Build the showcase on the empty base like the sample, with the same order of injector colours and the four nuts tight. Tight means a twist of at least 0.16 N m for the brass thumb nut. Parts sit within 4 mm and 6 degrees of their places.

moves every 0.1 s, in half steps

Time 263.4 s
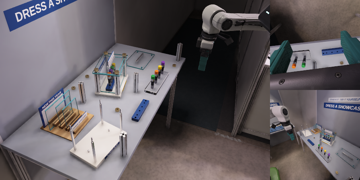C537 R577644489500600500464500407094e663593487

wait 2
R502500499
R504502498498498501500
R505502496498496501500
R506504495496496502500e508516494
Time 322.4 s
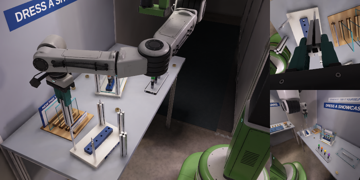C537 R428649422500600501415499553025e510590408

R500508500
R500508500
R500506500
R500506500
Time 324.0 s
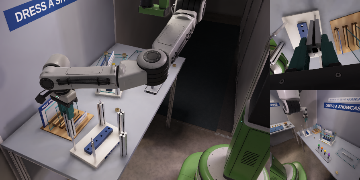C537 R428669422499600500415500553026e510600411

R501584502e494538514
R501582502e494540516
R500578500e493538517
R500562500
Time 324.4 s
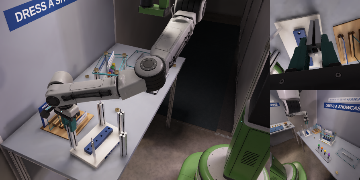C537 R428686422499600500415500553026e509608414

R501544502
R503524501
R503512501
hold
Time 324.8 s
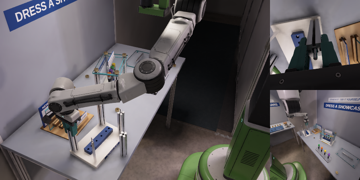C537 R428692422499600500415499553025e508612416

hold
hold
R501500502499500498518
hold
hold
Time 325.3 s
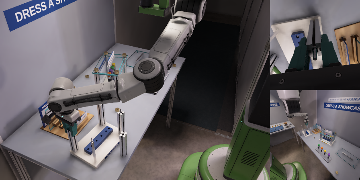C537 R428692422500600499415500553025e508612416

hold
hold
hold
hold
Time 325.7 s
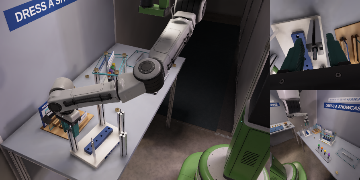C537 R428692422500600499415500553043e508612416

hold
R500482500
R500456500
R505430497
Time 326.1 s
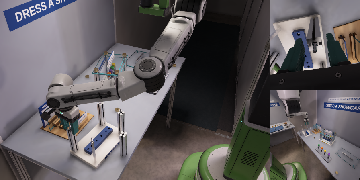C537 R428686422500600499415500553043e508610415

R514412498
R539422494500502500500e542462467
R574460493e572476461
R599492490502502499500e594498464
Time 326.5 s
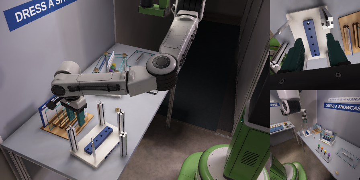C537 R440673421500600499416500554043e518603408

R605504487502504499500e601504469
R608508488e604506477
R608510488500504500500e605504483
R608510488e606504489
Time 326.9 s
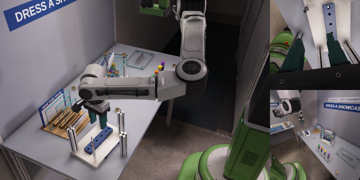C537 R462675418499600499417500556043e540604402

R607510487502504499500e604500495
R597508489
R582506492501502497500
R556504496
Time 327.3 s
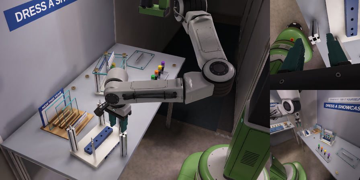C537 R482677416500600500418500558043e560604402

R525502497
hold
R500500500500500500500
hold
hold
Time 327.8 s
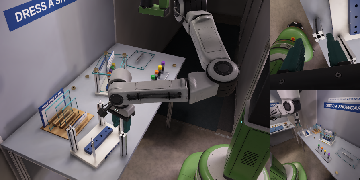C537 R483677416500600500418500558043e564603402

R501512506500490500500
R503528512500480500500
R504538518500472500500
R504544518500470500500
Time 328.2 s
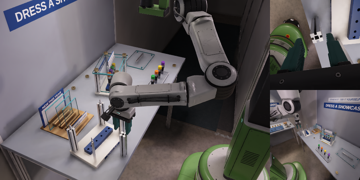C537 R484683418500600500410500544043e564608404

R502554514500476500500
R503560510500486500500
R503556505
R501544502
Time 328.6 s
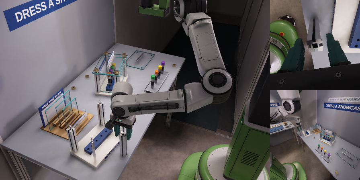C537 R484695420500600500407500536043e564615407

R500524500
hold
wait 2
R500500500500500500460
R500500500500500500460
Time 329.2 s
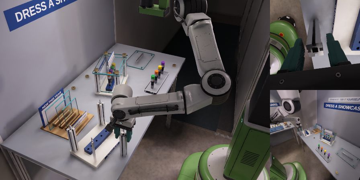C537 R484697420500600500407500536043e563617407

R500498500500500500460
R501498502
R500500500500500500463
R500500500
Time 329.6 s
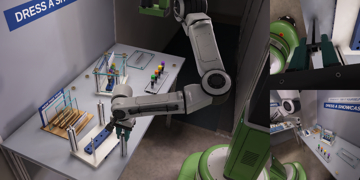C537 R484697420500600500407500536026e563617407

hold
hold
R500484500
R497458499
R488430493500502500500
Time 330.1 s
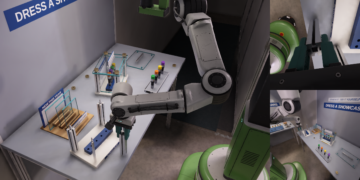C537 R484693420500600500407500536026e563615406

R472410487500504500500
R460402481500506500500
R454404478500508500500
R451406477500510500500
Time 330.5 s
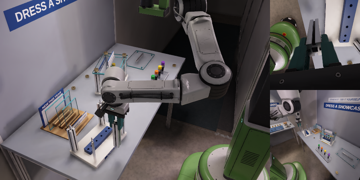C537 R477673416500600500408500540026e557605402

R449406478500510500500e455442484
R449406476500510500500e454442487
R446408475498510501500e451444490
R441416475498510501500e446450495
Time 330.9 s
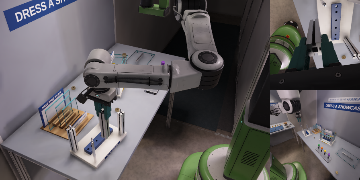C537 R465654411500600500412500547026e547593399

R435428471500512500500e442456499
R443464474500510500500e446478504
R466510485500506500500e467504505
R488532493e488516503
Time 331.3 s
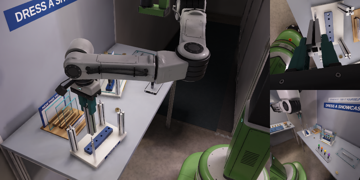C537 R454646407500600500415500553026e536588400

hold
R500504500
hold
hold
R500500500
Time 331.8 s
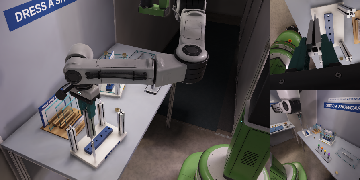C537 R454649406500600500415500553026e536589400

R501504502499502503500
R501508502
R500508500
R500508500
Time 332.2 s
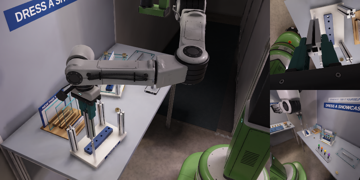C537 R454650406499600500416499554026e537590400

R500508500
R501506502
R500506500
R500506500
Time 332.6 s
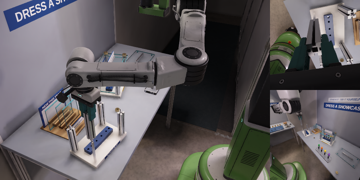C537 R454652406499600500416499554026e537592400

hold
hold
hold
R502522499
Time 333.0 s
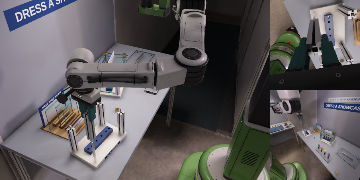C537 R454653406499600500416499554026e537592400

R502548499
R501570502
R501580502e495538509
R500586500500500500500e494538510
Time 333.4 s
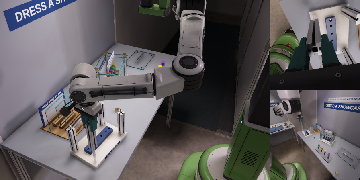C537 R454669406499600500416500554026e536599402

R500584500
R501582502
R501576502
R500562500
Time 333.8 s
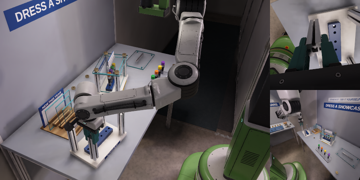C537 R454686406499600500416500554026e535609405

R500544500
R500526500
R500512500
hold
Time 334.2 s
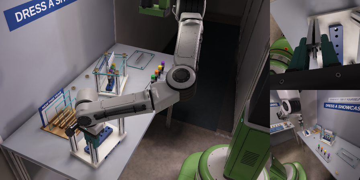C537 R454692406499600500416500554026e534612406

hold
R500498500500500500516
hold
hold
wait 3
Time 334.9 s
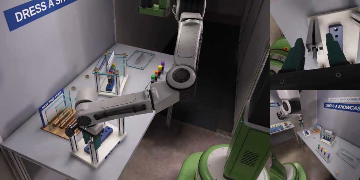C537 R454692406499600500416500554042e534612406

R503494501
R503470501
R501440502e505464487
R504418513e509452482
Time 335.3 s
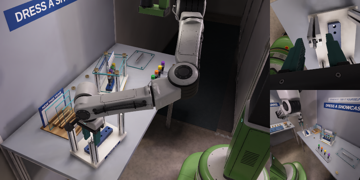C537 R454683407499600500416500554042e535609405

R511414532
R522444565
R529482593
R536504607
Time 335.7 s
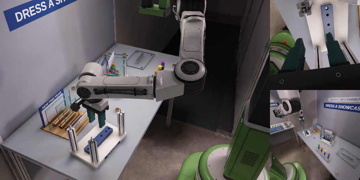C537 R459674422499600500416499554042e539604403

R538506608e506512504
R540506607e500512504
R539506605
R540506607
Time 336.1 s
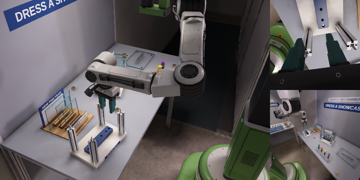C537 R468675445499600499416499554042e540607404

R542504606
R544506605
R546506605
R546504605
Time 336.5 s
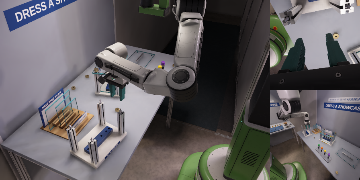C537 R477676467499600500416499554042e535613406

R546504605
R547506604
R549506603
R550506600
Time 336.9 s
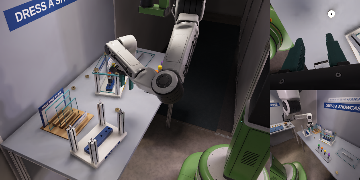C537 R488678489499600500416499554042e525622413

R552506599e429538552
R553504601e402514556
R555504600e391506568
R554506598e389504584
